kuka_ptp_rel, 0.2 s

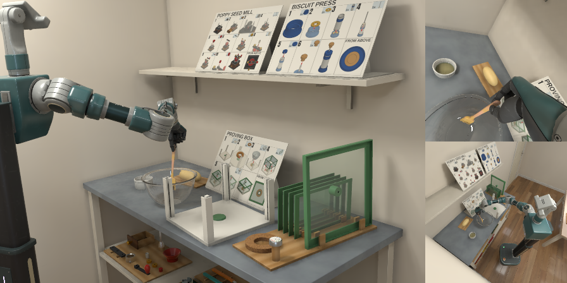R joints 49 54 -49 88 56 -65 22, 609 -296 228, -11 0 -99, 99 9 -11, 0, tips 16 38 124, 17 54 125, 7 45 63, -10 43 56, -22 41 51. Torso joints 908. Base. Camera -1130 -1194 710, 90 37 -23, 36 -93 -5

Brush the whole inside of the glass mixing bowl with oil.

PTP_REL {A1 -4.59, A2 0.96, A3 0.60, A4 1.66, A5 -3.70, A6 7.32, A7 2.54}
GRIP(0.4)
